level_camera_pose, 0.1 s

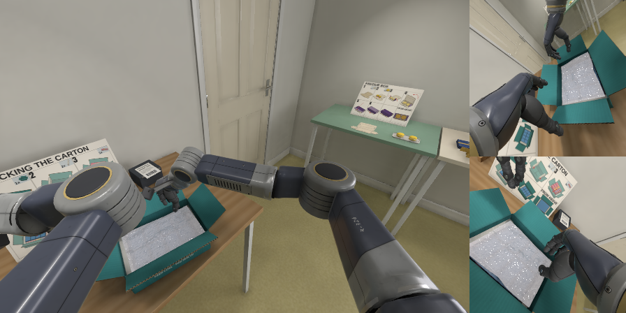R -205 481 451, -1 100 1, -75 -2 66, 32, tips 15 24 124, 21 70 125, 4 71 125, -12 69 121, -28 71 110. L -401 442 343, 7 98 18, -57 19 -80, 96, tips 15 12 123, 21 -104 125, 4 -106 125, -13 -107 122, -27 -102 104. Base. Head -11 33. Camera 685, 0 55 84, 100 0 0
R449620363499600501425498566032t500500500i500500500m500500500r500500500l500500500 L400611336507598518443519420096t500500500i500500500m500500500r500500500l500500500 B500500500 E500500

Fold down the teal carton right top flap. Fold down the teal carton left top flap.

R456621365498600501416498554025t500506499i500495499m500496499 L399615338505599511433511427096t500500501i500498500l500498499
